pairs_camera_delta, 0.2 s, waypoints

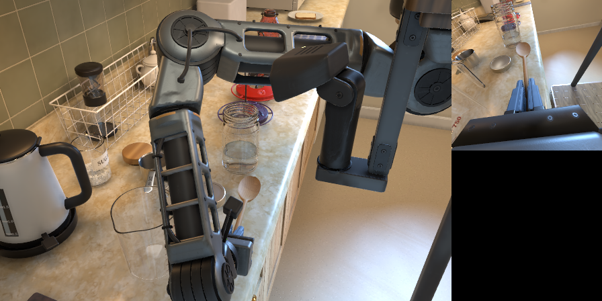R 16 157 747, 22 -9 97, 97 12 -20, 11. Camera 621, -1 -83 -55

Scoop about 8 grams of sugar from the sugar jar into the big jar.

position x=+0 y=-33 z=-22 grip=-11
